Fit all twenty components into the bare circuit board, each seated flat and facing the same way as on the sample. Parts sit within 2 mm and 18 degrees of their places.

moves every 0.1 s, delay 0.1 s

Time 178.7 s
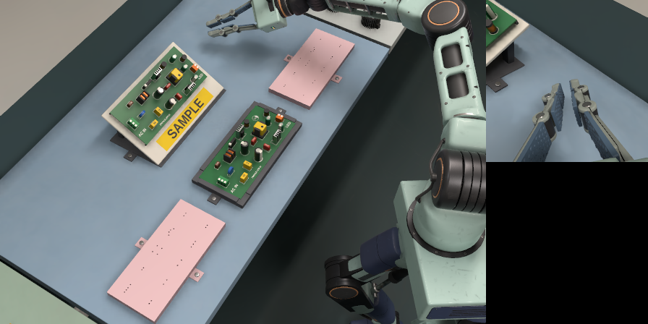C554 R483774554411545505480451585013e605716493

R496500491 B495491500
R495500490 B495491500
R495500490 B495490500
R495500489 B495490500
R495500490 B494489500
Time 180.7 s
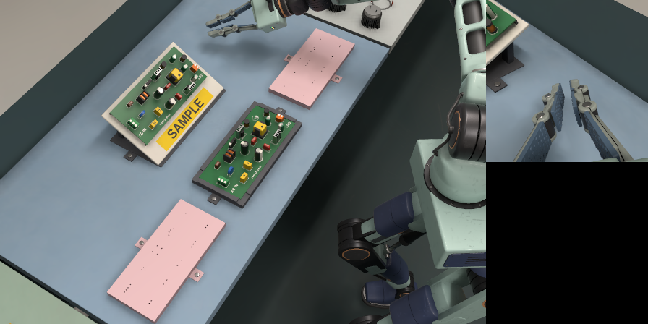C554 R482774554411545505480451585013e620708520

R493500485 B492485500
R492500485 B492485500
R492501484 B492485500
R492500484 B492485500
R493500484 B492485500
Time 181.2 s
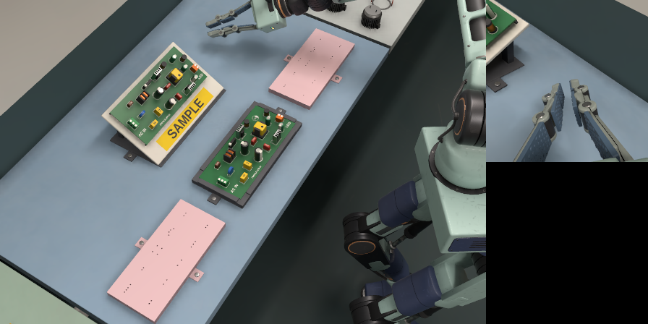C554 R482774554411545505480451585013e622707528

R493500484 B492485500
R493500484 B492484500
R492500484 B492484500
R492500484 B492484500
R492500485 B492485500
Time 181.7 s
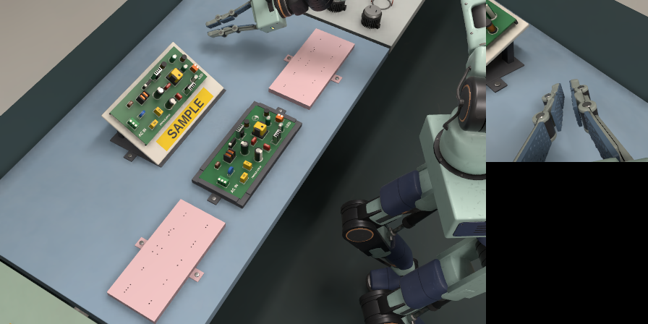C554 R482774554411545505480451585013e623705537

R493500485 B492485500
R493500484 B492485500
R493500484 B492484500
R493500485 B492485500
R492500485 B492485500
